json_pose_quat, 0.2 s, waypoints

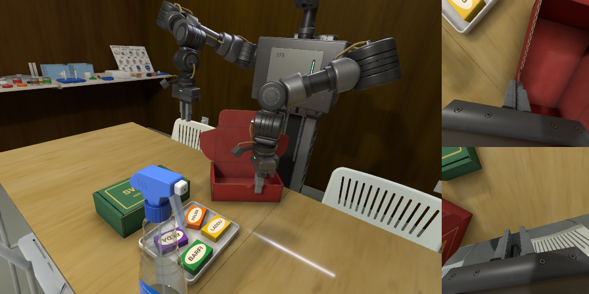R 483 -271 181, 0 0 -100, -12 -99 0, 18. L 554 97 54, 1 0 -100, -78 -62 -1, 2. Base. Camera 1119 316 457, -76 -50 -42, -57 82 7
{"right": {"position": [0.483, -0.271, 0.181], "rotation": [0.000, 0.998, -0.058, 0.000], "gripper": 0.018}, "left": {"position": [0.554, 0.097, 0.054], "rotation": [0.003, -0.901, 0.434, -0.003], "gripper": 0.002}, "base": [0.000, 0.000, 0.000]}

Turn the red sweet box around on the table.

{"left": {"position": [0.530, 0.107, 0.054], "rotation": [-0.002, -0.963, 0.270, 0.000], "gripper": 0.000}}
